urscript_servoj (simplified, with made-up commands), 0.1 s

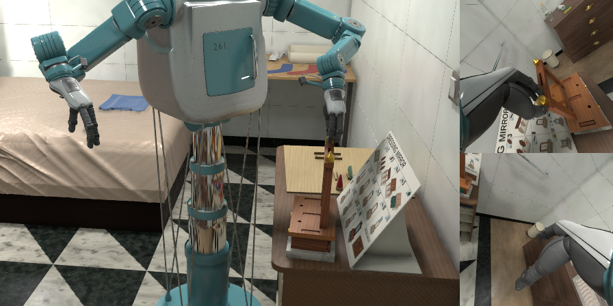R joints -43 33 71 123 76 -84 -21, 189 -540 395, -1 1 -100, 100 -1 -1, 96, tips 15 -12 123, 21 106 124, 4 106 125. L joints 61 46 -85 114 38 -52 44, 431 118 305, 3 -2 -100, -82 57 -3, 20, tips 15 -27 125, 24 -64 126, 6 -62 125. Torso joints 554. Base. Camera 1310 -1065 832, -69 62 -38, 66 75 1
right: servoj([-0.7459, 0.5691, 1.2463, 2.1487, 1.3214, -1.4596, -0.3749])
right: rq_move(0)
right: set_thumb([0.015, -0.012, 0.123])
right: set_index([0.021, 0.106, 0.124])
right: set_middle([0.004, 0.106, 0.125])
left: servoj([1.0560, 0.8095, -1.4824, 1.9918, 0.6650, -0.9143, 0.7642])
left: rq_move(201)
left: set_thumb([0.015, -0.027, 0.125])
left: set_index([0.024, -0.064, 0.126])
left: set_middle([0.006, -0.062, 0.125])
set_torso([0.554])
set_base([0.000, 0.000, 0.0000])

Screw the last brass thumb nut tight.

left: servoj([1.0888, 0.8216, -1.5097, 1.9623, 0.7647, -0.8342, 0.6187])
left: rq_move(245)
left: set_thumb([0.016, -0.040, 0.122])
left: set_index([0.023, -0.057, 0.125])
left: set_middle([0.006, -0.060, 0.124])
set_base([0.000, 0.000, -0.0001])
